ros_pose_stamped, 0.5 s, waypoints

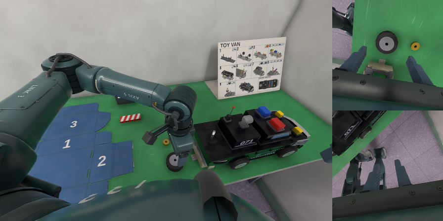R 301 -264 276, 1 0 -100, 3 -100 0, 31. L 325 49 108, 0 0 -100, 85 53 0, 86. Base. Head 16 46. Camera 107 22 514, 67 19 -72, 27 -96 0
right_pose: {position: {x: 0.3009, y: -0.2645, z: 0.2757}, orientation: {x: 1.000, y: 0.015, z: 0.004, w: 0.001}}
right_gripper: {position: 0.0306}
left_pose: {position: {x: 0.3246, y: 0.0491, z: 0.1077}, orientation: {x: 0.484, y: 0.875, z: 0.002, w: 0.001}}
left_gripper: {position: 0.0865}
base: {forward: 0.0000, left: 0.0000, turn_left: 0.000}
head: {pan: 0.272, tilt: 0.798}

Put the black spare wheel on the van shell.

right_pose: {position: {x: 0.3008, y: -0.2645, z: 0.2756}, orientation: {x: 1.000, y: 0.015, z: 0.004, w: 0.001}}
left_pose: {position: {x: 0.3235, y: 0.0477, z: 0.0205}, orientation: {x: 0.480, y: 0.877, z: 0.002, w: 0.001}}
head: {pan: 0.270, tilt: 0.798}
